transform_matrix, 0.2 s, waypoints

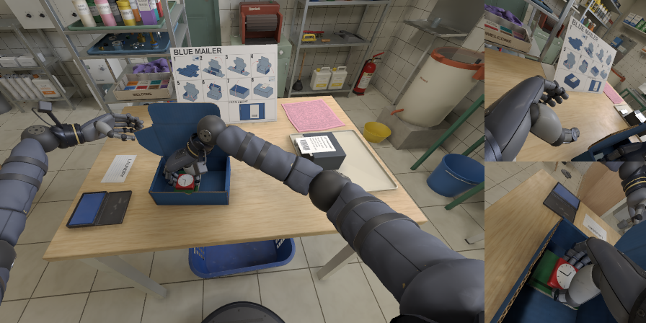R 509 143 31, 0 0 -100, 7 100 0, 51, tips 15 14 124, 21 79 126, 4 80 125, -12 80 122, -28 90 109. L 653 295 134, -8 -94 -34, -100 9 0, 56, tips 15 -11 124, 21 -82 126, 4 -82 125, -13 -82 122, -27 -85 109. Base. Camera 129 -6 534, 67 -5 -74, -8 -100 0
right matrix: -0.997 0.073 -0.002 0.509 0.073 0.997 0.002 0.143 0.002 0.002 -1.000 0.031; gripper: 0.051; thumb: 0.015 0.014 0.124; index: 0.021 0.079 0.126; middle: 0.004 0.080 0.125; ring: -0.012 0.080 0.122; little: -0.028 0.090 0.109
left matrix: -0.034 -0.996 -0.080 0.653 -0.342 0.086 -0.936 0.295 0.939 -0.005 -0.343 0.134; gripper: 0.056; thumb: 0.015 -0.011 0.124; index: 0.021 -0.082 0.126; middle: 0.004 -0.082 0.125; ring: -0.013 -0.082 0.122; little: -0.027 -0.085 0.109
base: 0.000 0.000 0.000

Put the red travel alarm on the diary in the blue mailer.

right gripper: 0.054; thumb: 0.015 0.011 0.124; index: 0.021 0.082 0.126; middle: 0.004 0.082 0.125; ring: -0.012 0.082 0.122; little: -0.028 0.092 0.108
left matrix: -0.034 -0.996 -0.080 0.653 -0.342 0.086 -0.936 0.295 0.939 -0.005 -0.344 0.135; index: 0.021 -0.083 0.126; ring: -0.013 -0.083 0.122
